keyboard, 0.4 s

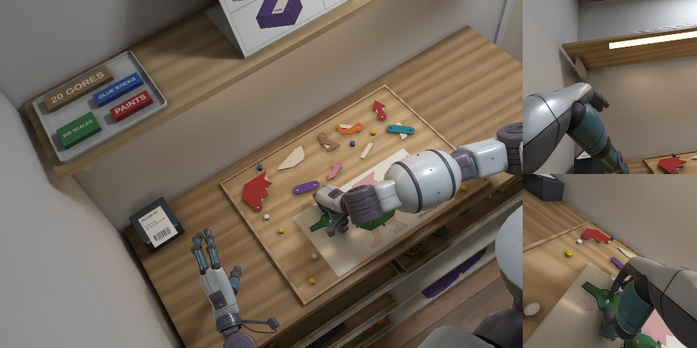R -12 1390 750, -1 100 1, -52 -1 85, 23, tips 24 28 134, 25 87 136, 9 55 82. L -298 1231 583, -9 40 91, 42 85 -33, 119, tips 22 14 152, 30 -130 154, 6 -130 154. Base. Camera 1402, -13 83 55, 99 16 0

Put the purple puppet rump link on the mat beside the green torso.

R> r1 z5 thumb 0 -1 0 index -1 2 0 middle 0 -1 8
